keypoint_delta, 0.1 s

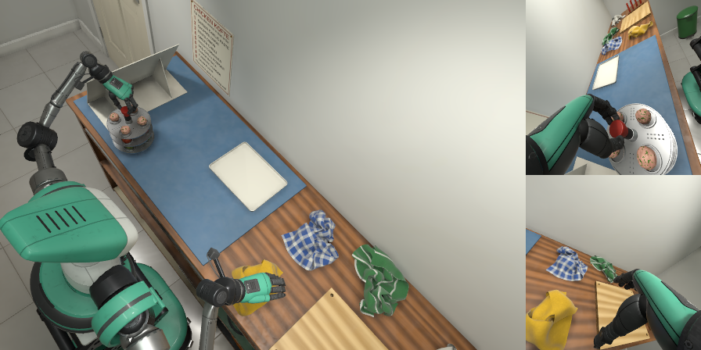R 133 1050 246, 23 97 6, 93 -24 28, 96, tips 15 -12 123, 21 106 124, 4 106 125, -13 107 122, -28 104 102. L -401 1133 944, 1 100 0, -95 1 32, 27, tips 15 -26 124, 24 -68 125, 6 -68 125, -10 -43 56, -22 -42 50. Base. Camera 1354, 11 85 51, 99 -13 0

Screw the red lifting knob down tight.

R500500500t500500500 L499499499514499497487499506t499486496i499507498m500507498r500501500l500500500 B500500500
